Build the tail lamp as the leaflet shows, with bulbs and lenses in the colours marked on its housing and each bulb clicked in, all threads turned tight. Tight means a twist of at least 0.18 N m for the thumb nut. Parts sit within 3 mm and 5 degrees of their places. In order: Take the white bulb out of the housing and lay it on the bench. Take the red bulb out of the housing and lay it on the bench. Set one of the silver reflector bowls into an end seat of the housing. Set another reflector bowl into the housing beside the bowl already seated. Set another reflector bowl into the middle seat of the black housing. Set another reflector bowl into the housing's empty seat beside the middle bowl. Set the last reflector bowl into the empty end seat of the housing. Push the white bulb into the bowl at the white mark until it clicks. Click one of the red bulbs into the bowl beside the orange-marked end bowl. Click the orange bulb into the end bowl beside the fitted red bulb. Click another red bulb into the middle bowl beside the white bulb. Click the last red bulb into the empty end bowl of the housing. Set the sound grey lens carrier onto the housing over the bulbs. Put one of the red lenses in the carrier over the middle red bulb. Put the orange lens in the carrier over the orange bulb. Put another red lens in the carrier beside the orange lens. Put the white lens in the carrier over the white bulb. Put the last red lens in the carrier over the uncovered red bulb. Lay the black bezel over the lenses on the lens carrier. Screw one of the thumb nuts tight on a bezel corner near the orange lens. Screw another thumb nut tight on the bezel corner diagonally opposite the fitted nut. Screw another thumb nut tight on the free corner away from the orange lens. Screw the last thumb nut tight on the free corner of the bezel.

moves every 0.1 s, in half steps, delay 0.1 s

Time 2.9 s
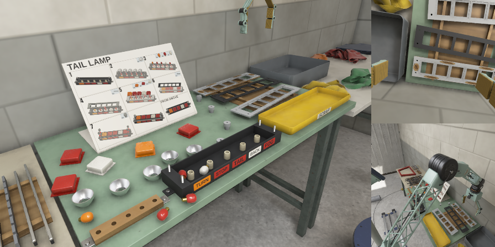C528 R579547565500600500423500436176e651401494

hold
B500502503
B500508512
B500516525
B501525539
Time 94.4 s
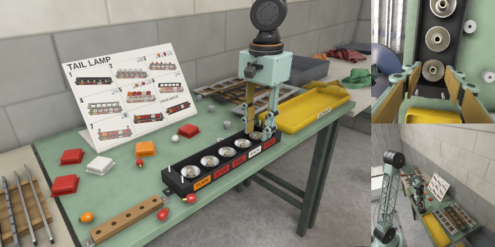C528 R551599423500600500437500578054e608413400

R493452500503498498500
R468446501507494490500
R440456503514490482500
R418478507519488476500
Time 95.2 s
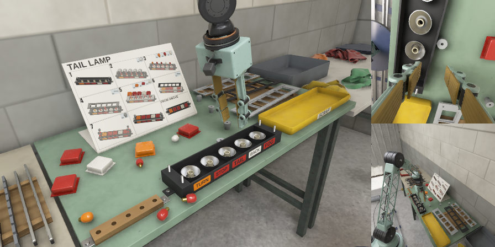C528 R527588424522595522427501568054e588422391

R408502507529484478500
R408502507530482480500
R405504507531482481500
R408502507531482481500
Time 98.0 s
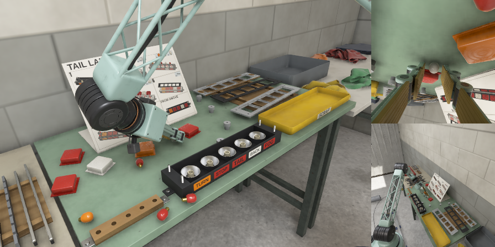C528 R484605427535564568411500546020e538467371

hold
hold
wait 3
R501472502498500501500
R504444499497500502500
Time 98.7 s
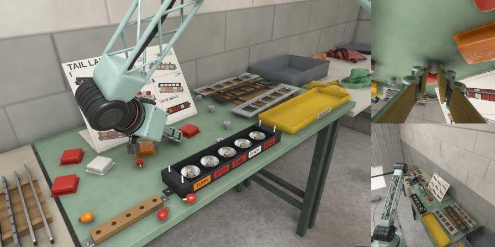C528 R484605427535564568411500546020e539466372

R518426497488498507500
R529432495477496510500
R541450494470496513500
R543472490466496515500
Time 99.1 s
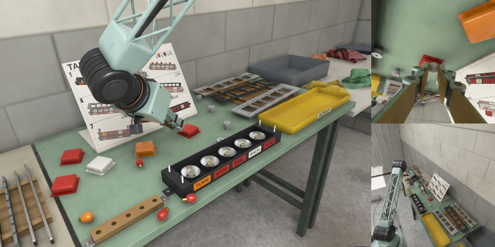C528 R489590426528574561410499543020e553448375

R546490491464496515500
R547496492462496516500
R547500492459496516500
R547500492459494516500
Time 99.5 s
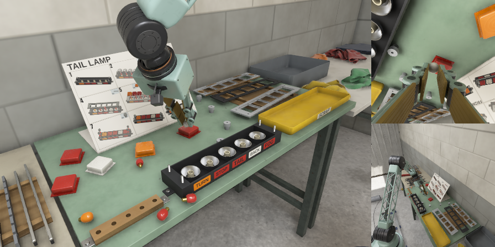C528 R497588424518588545408499540020e571433383

R548502491461494515500
R548500491461494515500
R547500489460494513500
R547500492458494511500
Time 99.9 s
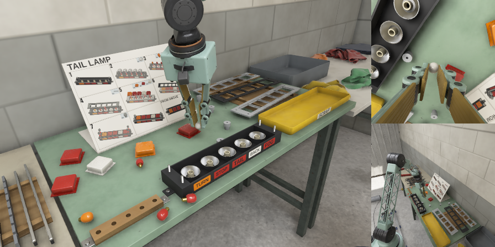C528 R507589422507598521406499535020e587423391

R547502492458494511500
R547502492460494513500
R548500491460494513500
R547500492460494510500
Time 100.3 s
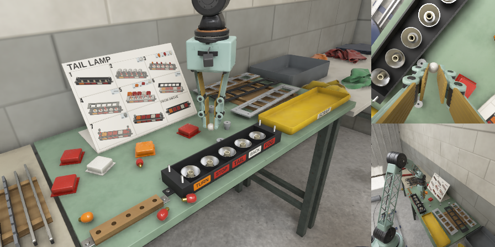C528 R517589421497600494405499531020e598418401

R547500492460494510500
R546502491459494509500
R546500491459494509500
R546502491459492509500
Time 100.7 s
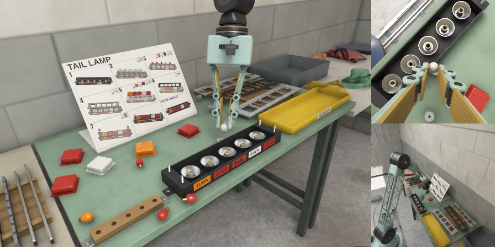C528 R528589419489593465404499527020e603418413

R547502489459492509500
R546506491460492510500
R538522494468494507500
R525534496477496503500
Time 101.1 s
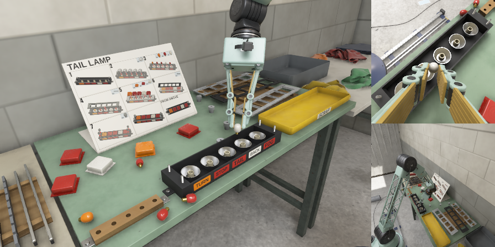C528 R537589417485582444403498523020e602423427

R510528497487498500500
R503512498
hold
hold
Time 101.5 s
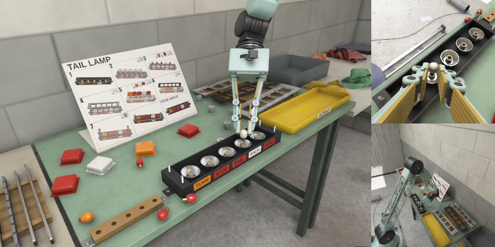C528 R539594417486577437402500522020e598427432

R500500500504500499500
R500502500509500498500
R500502500510500497500
R500500500510500497500
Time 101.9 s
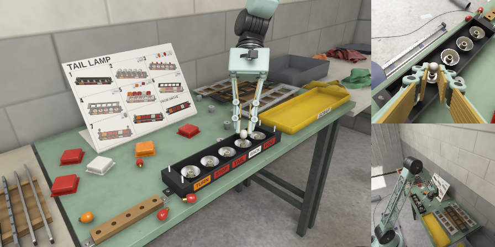C528 R539594417486579440402499522020e599426430

R500502500510500497500
R500502500510500497500
R500502500510500497500
R500500500510500497500
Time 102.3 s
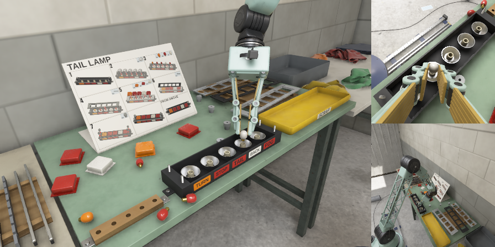C528 R539594417488583446402500522020e600424426

R500500500512500499500
R500500500510500497500
R500502500509500498500
R500502500509500498500
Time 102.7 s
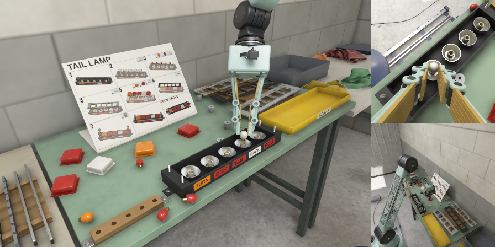C528 R539594417489587452402500522020e601422421

R500500500510500497500
R500500500510500497500
R500502500510500497500
R500502500512500499500
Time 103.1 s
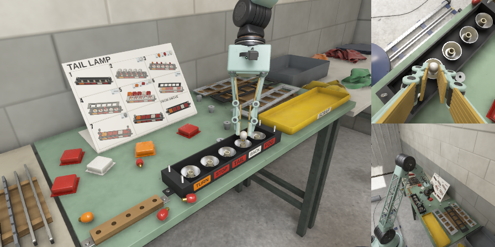C528 R539595417490590458402500522020e602420418

R500500500510500497500
R500500500510500497500
R500502500510500497500
R500502500509500498500
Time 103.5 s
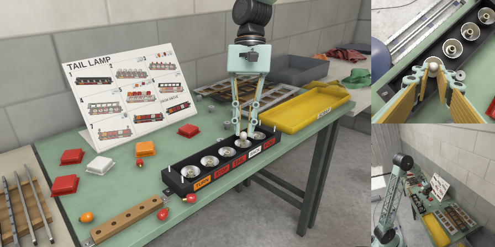C528 R539595417492593464402500522020e603418414

R500504500509500498500
R500508500
R499512498504500499500
R500514500
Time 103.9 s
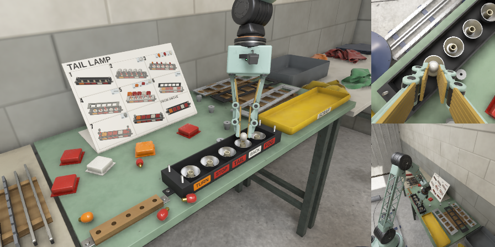C528 R539596417493595469402500522020e603418412

R500510500
R500506500
hold
hold
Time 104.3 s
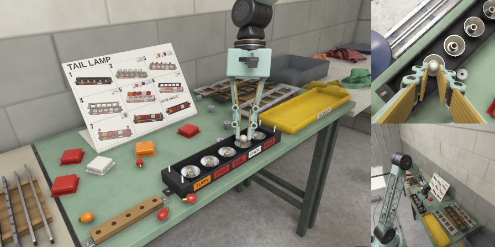C528 R539598417493595470402500522020e602418412

R500502500500500500510
R500502500500500500509
hold
hold
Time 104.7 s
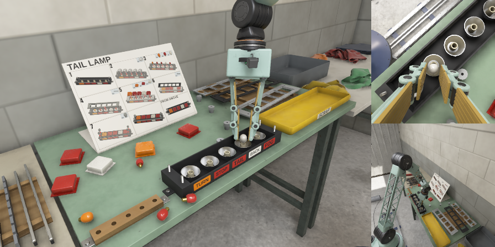C528 R539598417493595470402500522029e602419412

R499500496506500498500
R498500491516500495500
R498500484525500493500
R498500484530500493500
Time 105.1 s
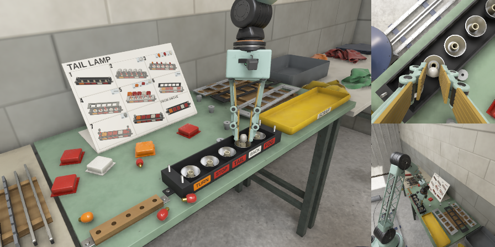C528 R539598415496598479402500522029e602417406

R496500485531500494500
R496500485531500494500
R496500488524500495500
hold
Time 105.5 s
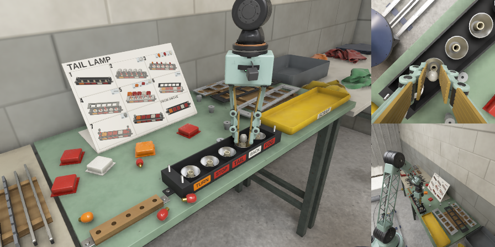C528 R538598412499600499402500522029e601415395

hold
hold
R500500500500500500483
hold
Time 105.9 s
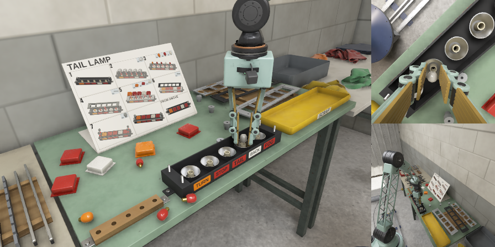C528 R538598412500600500402500522029e601415395

hold
hold
hold
hold
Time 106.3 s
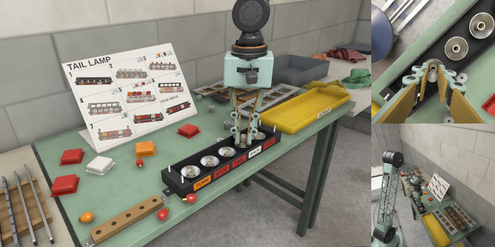C528 R538598412500600500402500522020e601415395

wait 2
R500490500
R500478500
R500472497
R498476494
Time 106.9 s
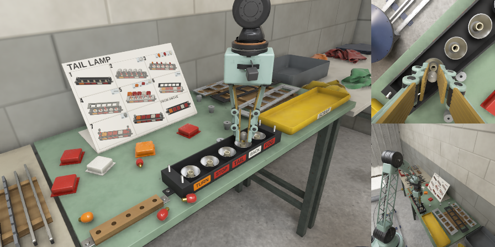C528 R538594412500600500402500522020e604414394

R496484485502500499500
R496494481
R496500485503500500500
hold
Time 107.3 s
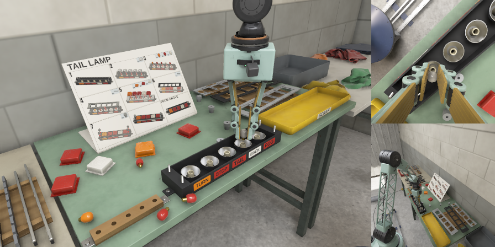C528 R537592409500600502402500522020e605413391

hold
hold
R500506500502500499500
R499510498506500498500
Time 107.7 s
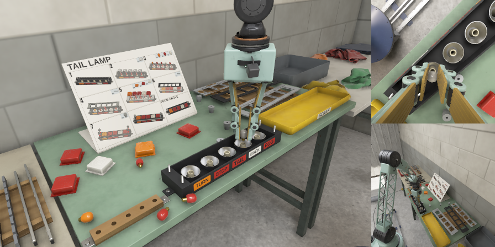C528 R537593409500600503402500522020e605413391

R499514498506500498500
R500512500506500498500
R500514500
R500512500
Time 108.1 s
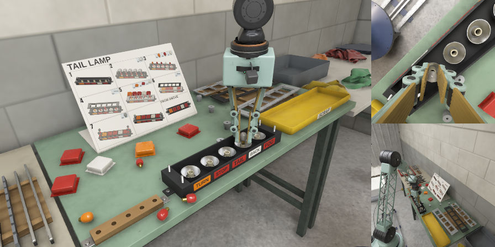C528 R537596409501600506402500522020e602414390

R500512500
R500514500
hold
hold
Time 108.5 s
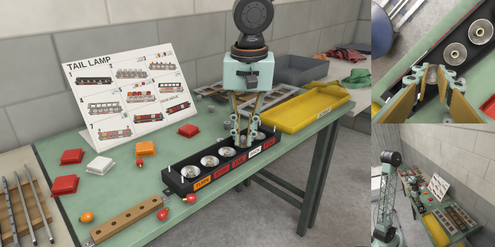C528 R537598409501600506402500522020e600415390

hold
hold
R501500502500500500510
R501500502500500500509
hold
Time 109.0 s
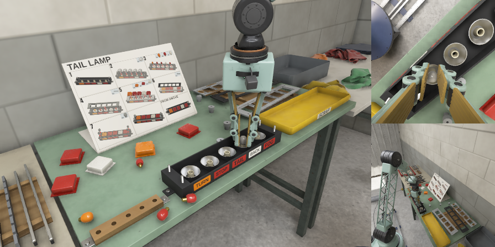C528 R537598409501600506402500522021e600415390

R500500500
R500500500
R502500513494500502500
R505500524488500504500
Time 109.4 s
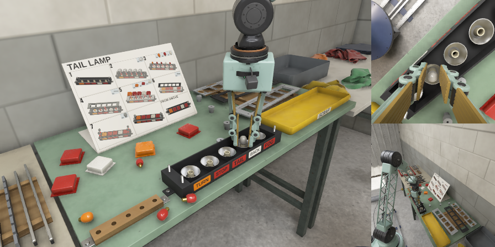C528 R537598410501600505402500522029e601415391

R504500522490500503483
hold
hold
hold
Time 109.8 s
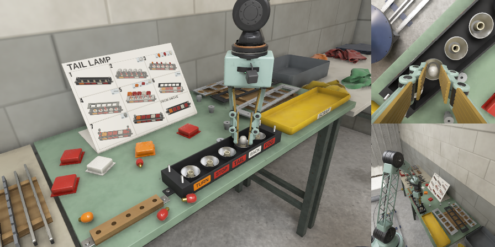C528 R538598412500600500402500522023e601415395

hold
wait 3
R500506500
R502512499500500500490
R502516499
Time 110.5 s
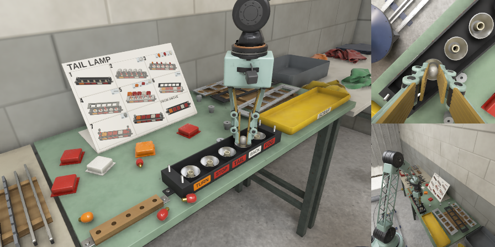C528 R538598412500600500402500522020e601415395

R502522499
R500526500
R500530500
hold
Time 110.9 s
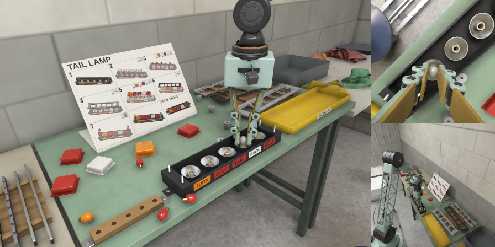C528 R538598412499600500402499522020e601416395

hold
hold
R500516500
R500506500
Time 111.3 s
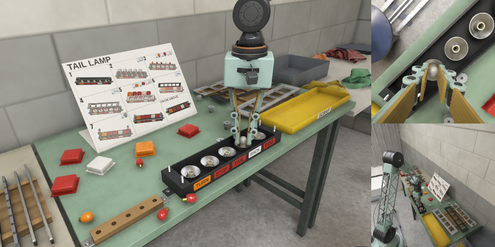C528 R538598412499600500402500522020e601416395

R500502500
R500498500
hold
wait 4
R500496500
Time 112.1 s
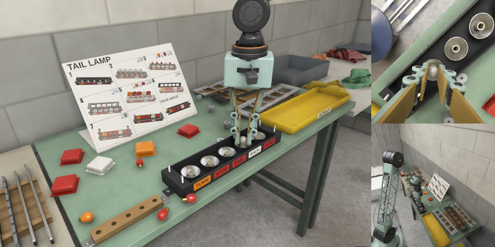C528 R538598412500600500402500522020e601415395

hold
hold
R500496500500500500514
hold
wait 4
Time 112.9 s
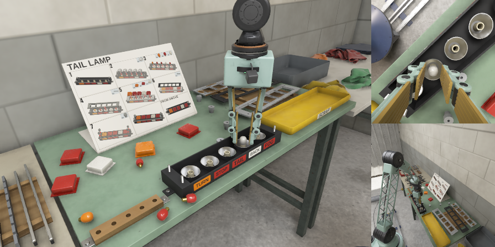C528 R538598412500600500402500522034e602415395

R500486500
R499462498500498500500
R482444496496496501500
R452446493491492502503
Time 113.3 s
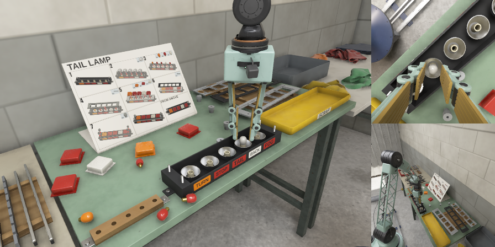C528 R536591412499600499402499521034e607413393

R423464491486486501505
R405484487481482502500
R395496487478482501500
R389502486477482503500
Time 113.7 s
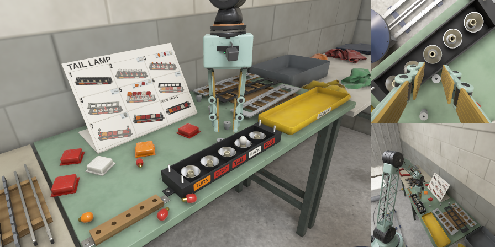C528 R516585409500599486400501508039e598417396

R388502484476480505505
R389504486476480505500
R391502485478482504500
R391502485477482503500
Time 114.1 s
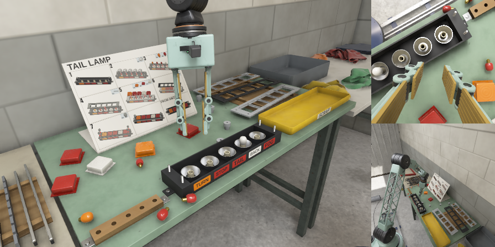C528 R496585406503596474400502495044e581428402

R391502485477482503505
R389504486476482501500
R391510485476482501500
R394520485476484501500
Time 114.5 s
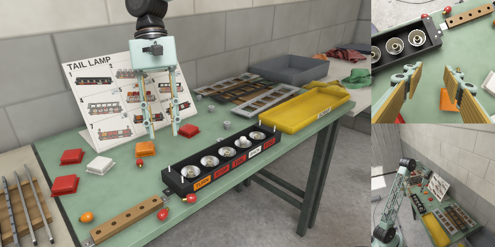C528 R474585403509591460402502481049e561445408

R412532489480486500500
R438546491486492501500
R469544496492496503503
R489524498
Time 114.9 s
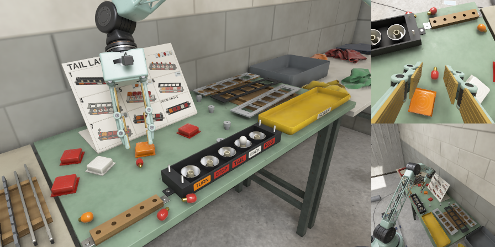C528 R460593401515587453404502473049e547462412

R499506498498502504500
R500500500
hold
hold
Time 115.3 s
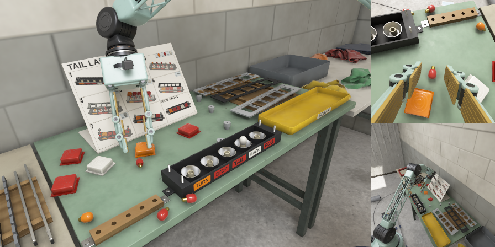C528 R460594401513587452404500474052e547462412

hold
hold
hold
R500502500
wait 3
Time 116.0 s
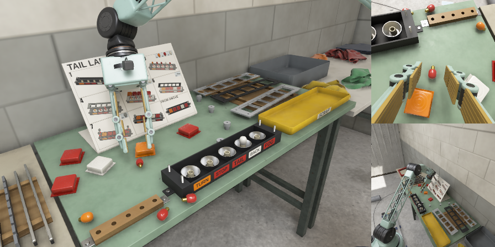C528 R460594401513587452404500474052e547462412

R500520500500498500487
R498540501500496500500
R498552501500496500500
R500544500
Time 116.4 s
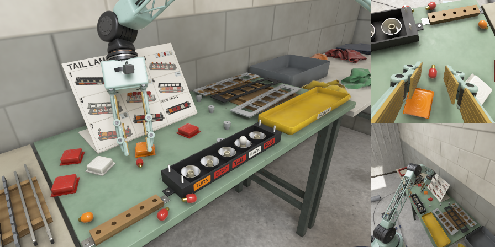C528 R460599401514587452404500472039e545466413

R500528500
R500514500
hold
hold
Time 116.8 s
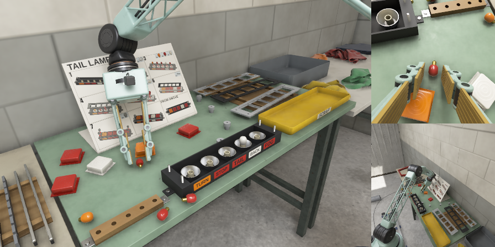C528 R460604401514587452404500472039e543467413

R500500500
R500500500500500500476
hold
hold
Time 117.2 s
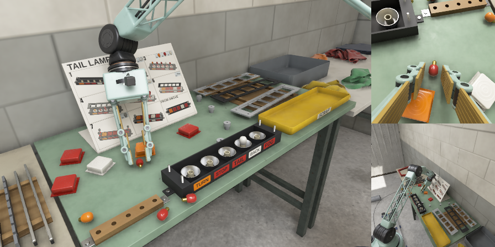C528 R460604401514587452404500472025e543467413

hold
hold
hold
R500500500500500500495
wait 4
R502472499501500502500
R506446498504500502500
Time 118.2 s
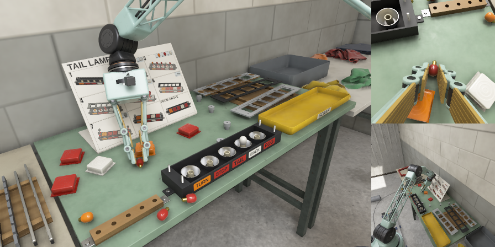C528 R460604401514587452404500472020e544466413

R518428497515502504500
R528438491526504505500
R538456487533504507500
R540476487536504508500
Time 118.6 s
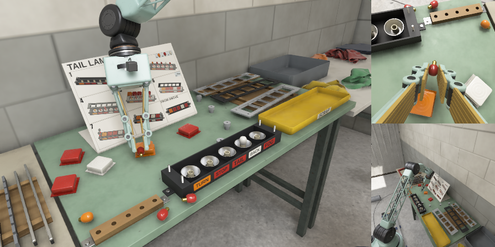C528 R464591400509592462403499474020e556450404

R542492486539506508500
R543496487540506507500
R542498486542506506500
R543500487542506506500
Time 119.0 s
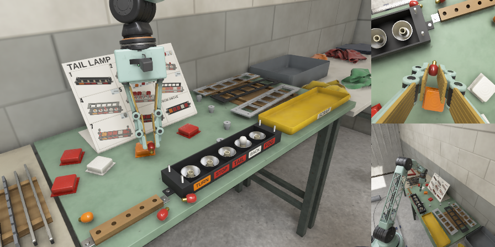C528 R473590397502599487402499478020e568436391

R542500486542506506500
R545500486541506504500
R544500485541506504500
R544500485541506504500
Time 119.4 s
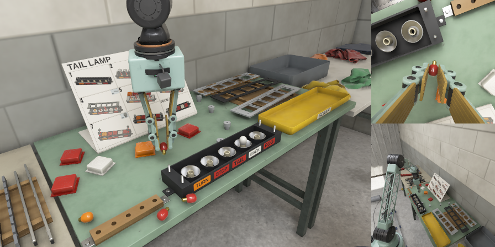C528 R482590395496599514402499482020e576429377

R542498486541506504500
R543500487540508503500
R543500487540508503500
R542500486541508501500
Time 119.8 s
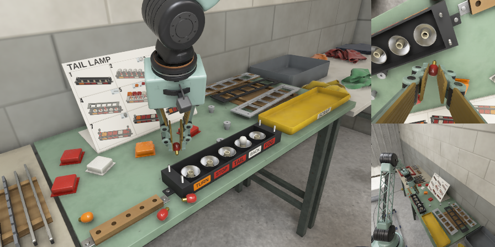C528 R491589392494591540401499487020e579428365

R542500486541508501500
R542502486541508501500
R545500486543508500500
R545500486543508500500
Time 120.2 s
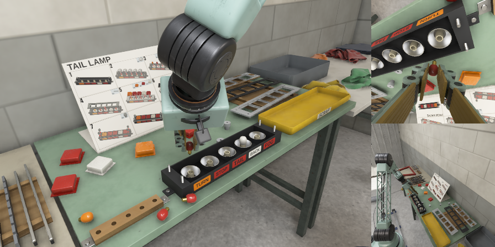C528 R500589389494577564400499491020e575432351

R543500487543508500500
R542506489540508500500
R534522489533506500500
R524536492524506499500
